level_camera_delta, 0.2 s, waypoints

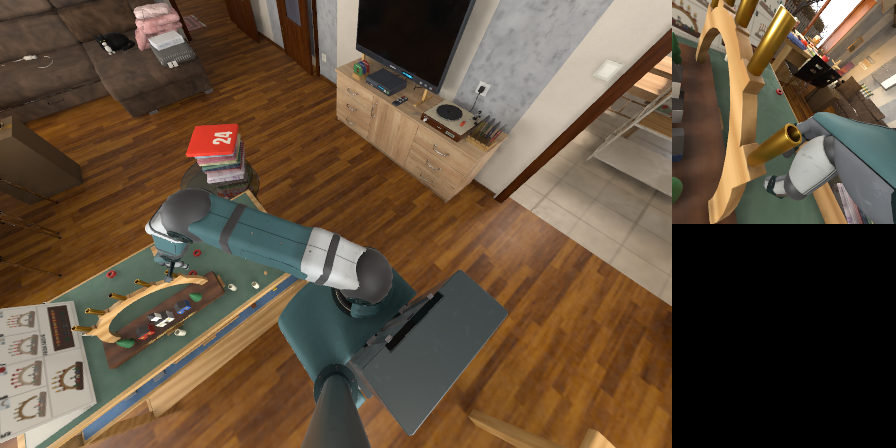R -597 822 286, 1 100 0, -97 1 24, 39, tips 15 20 124, 24 74 126, 7 74 125. Base. Camera 1711, 0 87 50, 100 0 0

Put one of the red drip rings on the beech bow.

R499525499500500501499t500500500i500500500m500500500 B500500500
